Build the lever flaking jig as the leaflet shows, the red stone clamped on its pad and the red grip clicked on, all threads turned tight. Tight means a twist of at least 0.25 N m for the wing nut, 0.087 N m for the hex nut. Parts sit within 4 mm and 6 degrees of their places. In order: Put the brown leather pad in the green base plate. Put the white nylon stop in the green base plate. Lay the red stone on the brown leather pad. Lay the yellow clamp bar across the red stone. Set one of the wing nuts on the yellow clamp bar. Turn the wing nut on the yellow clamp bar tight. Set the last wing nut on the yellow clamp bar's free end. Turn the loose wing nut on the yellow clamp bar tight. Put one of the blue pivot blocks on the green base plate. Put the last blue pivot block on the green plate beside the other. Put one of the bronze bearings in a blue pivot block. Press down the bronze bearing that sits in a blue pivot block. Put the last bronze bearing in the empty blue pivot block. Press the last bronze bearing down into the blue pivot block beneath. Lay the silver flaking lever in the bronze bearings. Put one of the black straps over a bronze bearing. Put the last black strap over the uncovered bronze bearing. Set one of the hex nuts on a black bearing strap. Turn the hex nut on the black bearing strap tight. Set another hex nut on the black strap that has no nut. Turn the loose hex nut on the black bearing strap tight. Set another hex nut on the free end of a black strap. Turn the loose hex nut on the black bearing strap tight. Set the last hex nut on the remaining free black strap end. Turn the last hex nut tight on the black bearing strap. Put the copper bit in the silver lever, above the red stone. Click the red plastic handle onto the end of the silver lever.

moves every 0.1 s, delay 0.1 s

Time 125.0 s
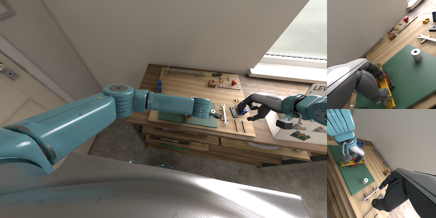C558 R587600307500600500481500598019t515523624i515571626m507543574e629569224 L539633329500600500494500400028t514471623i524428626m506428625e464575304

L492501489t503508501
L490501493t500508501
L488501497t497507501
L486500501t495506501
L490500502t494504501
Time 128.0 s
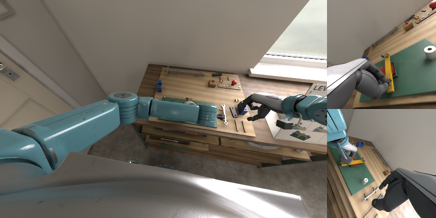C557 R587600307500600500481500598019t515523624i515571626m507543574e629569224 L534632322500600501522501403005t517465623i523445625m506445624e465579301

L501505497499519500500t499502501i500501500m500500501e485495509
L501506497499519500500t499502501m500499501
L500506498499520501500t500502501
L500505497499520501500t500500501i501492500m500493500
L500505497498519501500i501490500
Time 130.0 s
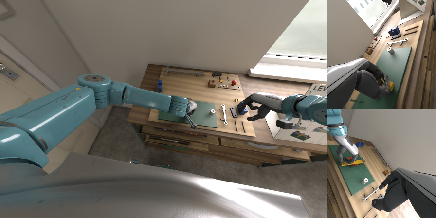C558 R587600307500600500481500598019t515523624i515571626m507543574e629569224 L534633322500600500432500426016t516469625i524437626m506439625e445570311

L501500500500518500500t497498499i500505498
L500501500500518500500
L500501500500518500500t497497499e498485506
L500500500499518500500
L501500500499518500500t496496499i499505499
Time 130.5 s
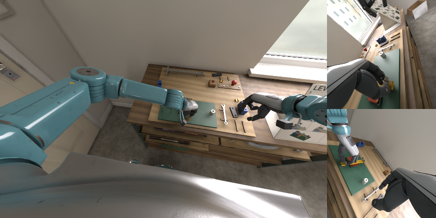C558 R587600307500600500481500598019t515523624i515571626m507543574e629569224 L534633323500600500412500452016t517469625i524438625m506439625e442564313

L501500500500519500500i499506499
L501500500500519500500
L501500500500518500500t495495499
L501500500500518500500t493494499i500507498
L501500500500517500500t492493498
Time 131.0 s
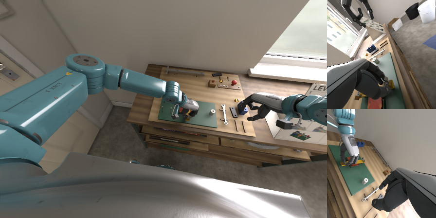C558 R587600307500600500481500598019t515523624i515571626m507543574e629569224 L535633323500600500401500485017t518471625i523438626m506439625e445556316

L501501500500513500500
L500501500500510500500t490492497
L500500500500508500500t489491497i501507498e502501500
L500500500500507500500t489490497
L501500500500507500500t488490497
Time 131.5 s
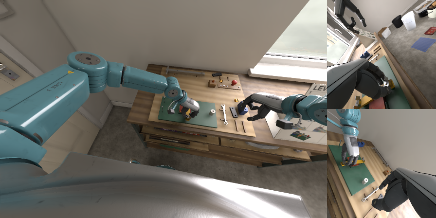C558 R587599307500600500481500598019t515523624i515571626m507543574e629569224 L535633323500600500400500504017t519471625i523438626m506439625e447556316

L501500500500507500500t487489496i500508497
L500500500500508500500t486488496
L500500500500508500500
L501500500500508500500t485487495
L500500500500500500500t484487495i500509497
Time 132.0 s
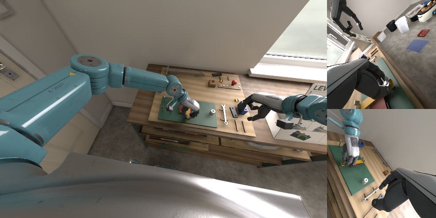C558 R587599307500600500481500598019t515523624i515571626m507543574e629569224 L535633323500600500401500513017t519470625i524437626m506439625e447558315

L500500500500497500500
Lt483486494
Lt483485494
Li500509498
Lt482487494i500507498m500497500
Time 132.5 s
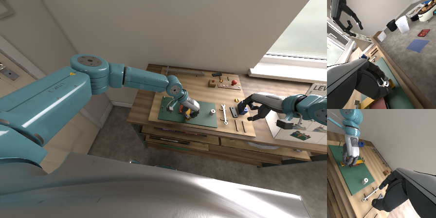C557 R587599307500600500481500598019t515523624i515571626m507543574e629569224 L535633323499600499401499512017t518470625i524438625m506439625e447558315

L500499501500495499500t481492494i500502498m500493500
L499498502501487499500t481493494i500501498m500493500
L498498502501483499500t482494494i500499498
L499498503501482500500i500499499
L499497503500481500500t486496496i500498499
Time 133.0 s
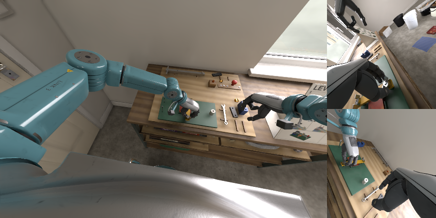C557 R587599307500600500481500598019t515523624i515571626m507543574e629569224 L534633323500600500400500495020t513469623i524436624m506432625e446554316

L499497503500481500500t489497497i500498500
L500496502500481499500t495498499i500497501
L500496499500481500500t509505504i500497502
L499491499501480500500t514507504
L499487499501480500500
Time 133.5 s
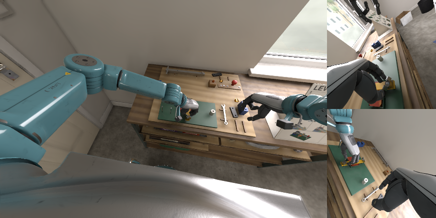C558 R587599307500600500481500598019t515523624i515571626m507543574e629569224 L534631323500600500409500459024t504471622i524432625m506431625e443559315

L499482500500480500500t508503501
L499479500500481500500e503496501
L500482499500486500500
L500488499500492500500
L500494499500496500500
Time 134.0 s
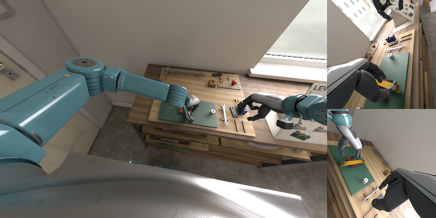C558 R587599307500600500481500598019t515523624i515571626m507543574e629569224 L534622323500600500426500433028t515475624i524432625m506431625e444559315

L500498500
hold
hold
B503500500
B514500500
B529500500
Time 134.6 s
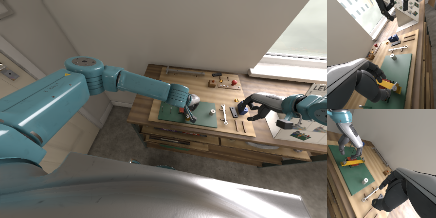C557 R587599307500600500481500598019t515523624i515571626m507543574e630569226 L534621323500600500428501431028t515475624i524432625m506431625e444559317

B540500500
B542500500
B534500500
B519500500
hold
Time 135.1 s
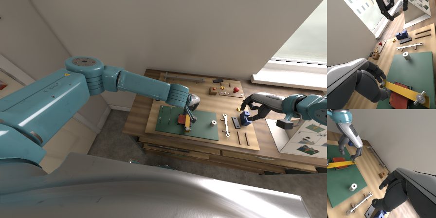C558 R587600307500600500481500598019t515523624i515571626m507543574e629569223 L533621323500600500428500431028t515475624i524432625m506431625e444558315

hold
hold
hold
hold
hold
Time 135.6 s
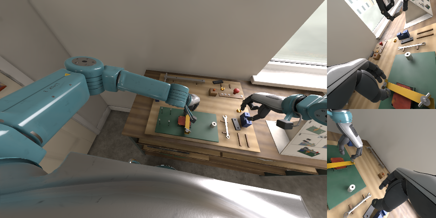C558 R587600307500600500481500598019t515523624i515571626m507543574e629569224 L534621323500600500428500431028t515475624i524432625m506431625e444559315

L499499500t500501500i500499500m500499500
L497497503500502500500t500507500i500493500m500494500
L493495508500504500500m500494500
L484495517500508500500
L474497526500512500500
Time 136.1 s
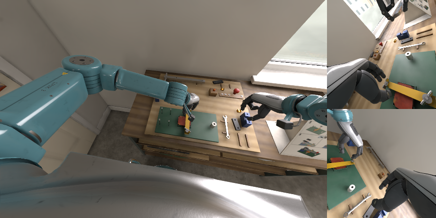C558 R587599307500600500481500598019t515523624i515571626m507543574e629569224 L531620325500600500425500434039t515480624i524426625m506426625e439556316

L467499532500516500500
L465500535500518500500
L464500537500519500500
L464500537500519500500
L464499537500518500500
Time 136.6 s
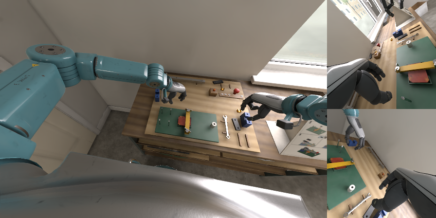C558 R587599307500600500481500598019t515523624i515571626m507543574e629569224 L516620340500600500410500456041t515481624i524425625m506425625e426550315

L465499536500517501500
L466500536500518501500
L466502535500519500500
L470508529500517499500
L477515522500513500500
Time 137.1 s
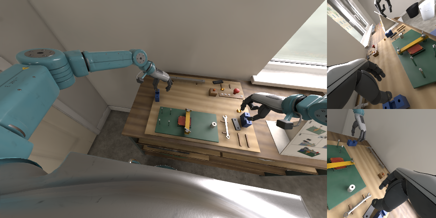C558 R587599307500600500481500598019t515523624i515571626m507543574e629569224 L497620360500600500401500487041t515481624i524425625m506425625e422553314

L487517513501508500500
L494515506
L498509501
L500504500500500501500
hold
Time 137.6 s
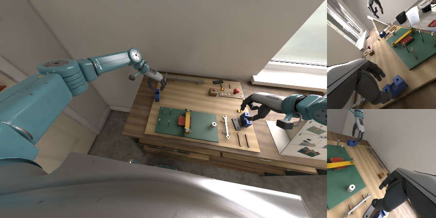C558 R587599307500600500481500598019t515523624i515571626m507543574e629569224 L490627366501600500400501500041t515481624i524425625m506425625e427559313

hold
hold
hold
hold
L500503498
L500508495500499500500
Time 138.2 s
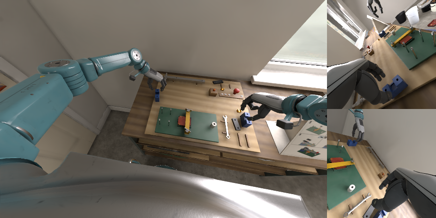C558 R587599307500600500481500598019t515523624i515571626m507543574e629569224 L490627366500600500400500500041t515481624i524425625m506425625e427560313

L500513494
L500517496
L500518498e505506499
L500518499
L500515500501500500500
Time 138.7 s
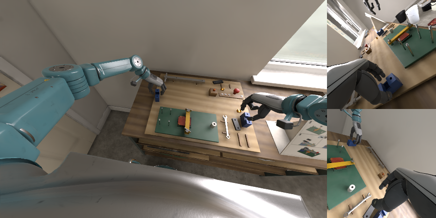C558 R587599307500600500481500598019t515523624i515571626m507543574e629569224 L490635364500600500400500499041t515481624i524425625m506425625e428563312

L500512499
L500506500
hold
hold
Lt500498500i500503500m500503500
Lt500495500i500505500m500505500
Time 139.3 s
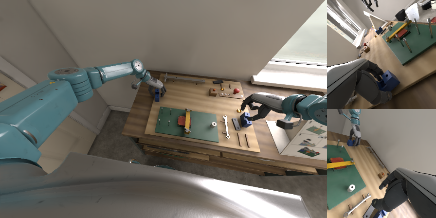C558 R587599307500600500481500598019t515523624i515571626m507543574e629569224 L490638364500600501400500499041t515481624i524425625m506426625e429565312

Li500505500m500505500
Lt500496500i500505500m500505500
Lt500497500i500505500m500505500
Lt500497500i500505500m500505500
Li500505500m500505500
